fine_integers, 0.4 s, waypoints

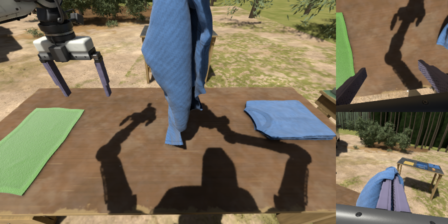R 557 -47 1396, 93 32 -18, 32 -95 -1, 5. L 547 271 1098, 0 0 -100, 0 -100 0, 128. Base. Head 0 43. Camera 153 0 1374, 73 0 -68, 0 -100 0
55663,-4698,139560,-22334,-3593,-18543,453,54747,27057,109758,31415,19,9,12800,0,0,0,2,7516

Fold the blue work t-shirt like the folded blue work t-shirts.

55837,-4273,149219,-20834,-3705,-19483,0,54729,27071,109749,31414,19,6,12800,-2,0,3,11,7510
